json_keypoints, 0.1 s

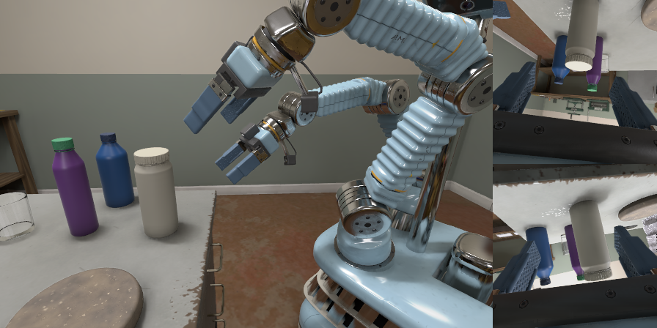R 251 492 110, 22 78 -59, -95 31 6, 94. L 162 575 249, 64 32 -70, -44 90 1, 94. Camera -192 785 312, 74 -58 -34, -62 -79 0
{"right": {"points": [224.9, 398.5, 180.9, 305.5, 473.8, 107.0, 197.4, 509.5, 113.3]}, "left": {"points": [85.6, 536.3, 333.0, 137.5, 626.1, 250.1, 187.2, 523.5, 248.4]}}

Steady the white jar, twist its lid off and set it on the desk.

{"right": {"points": [224.9, 424.1, 161.0, 302.6, 511.7, 98.3, 191.4, 536.6, 98.8]}, "left": {"points": [72.7, 545.7, 326.4, 126.7, 639.4, 249.2, 180.0, 538.6, 248.4]}}
